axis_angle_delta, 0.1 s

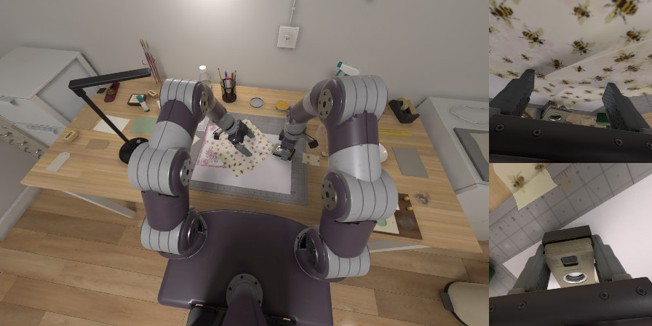R 454 -126 34, -2 -5 -100, -92 39 0, 56. L 483 43 22, -1 -59 -81, 100 -3 1, 94. Base. Camera 8 8 684, 49 6 -87, 13 -99 0

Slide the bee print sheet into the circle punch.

right position: -0.3 0.8 0.0; rotation: -0.01 0.01 -1.00 5.3; gripper: 4.6
left position: 0.0 0.0 -0.4; rotation: 0.39 -0.89 -0.24 0.9; gripper: 9.4
base: 0.0 0.0 0.0
